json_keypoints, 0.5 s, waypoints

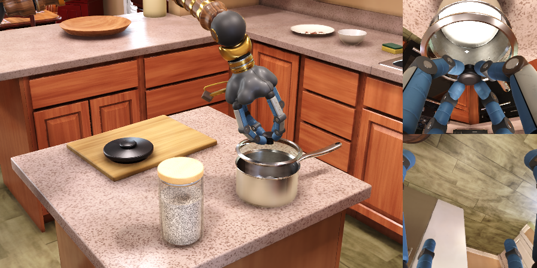R 563 -370 367, 9 5 -100, 77 -64 4, 195, tips 0 -110 179, 109 0 179, 0 109 179, -109 0 179. L 838 457 171, 33 16 -93, -90 36 -26, 29, tips 0 23 178, 24 -1 178, 0 -25 178, -24 0 178. Camera 1319 -663 708, -47 78 -41, 86 52 0
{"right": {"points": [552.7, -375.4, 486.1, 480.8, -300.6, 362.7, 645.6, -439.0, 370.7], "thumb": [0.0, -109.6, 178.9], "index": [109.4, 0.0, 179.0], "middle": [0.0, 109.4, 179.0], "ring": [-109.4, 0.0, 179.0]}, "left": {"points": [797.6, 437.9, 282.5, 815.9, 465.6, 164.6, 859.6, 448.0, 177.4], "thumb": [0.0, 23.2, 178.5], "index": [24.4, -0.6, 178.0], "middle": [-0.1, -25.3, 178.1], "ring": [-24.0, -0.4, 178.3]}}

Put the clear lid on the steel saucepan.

{"right": {"points": [552.5, -375.4, 486.2, 480.7, -300.5, 362.7, 645.6, -438.9, 370.8]}, "left": {"points": [795.4, 437.0, 248.7, 821.5, 463.7, 133.5, 851.8, 451.4, 142.4], "thumb": [0.0, -1.7, 163.5], "index": [-10.2, -0.5, 156.1], "middle": [0.3, 9.5, 155.2], "ring": [11.0, 2.4, 155.3]}}
